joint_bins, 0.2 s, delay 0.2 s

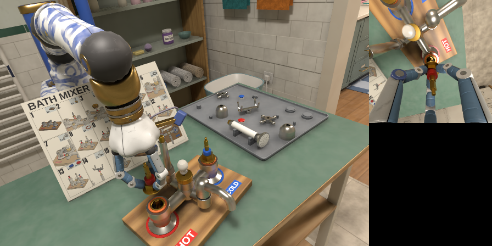R joints 8 67 25 36 -22 77 53, 718 -4 161, 5 3 -100, 69 -73 1, 21, tips 0 -16 146, 19 11 146, -15 9 146. Torso joints 594. Base. Camera 1072 -105 498, -74 42 -52, 56 82 -13

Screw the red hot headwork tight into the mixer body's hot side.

128 129 128 128 128 128 128 11 128 128 128 128 128 128 128 128 128 128 128 128 128
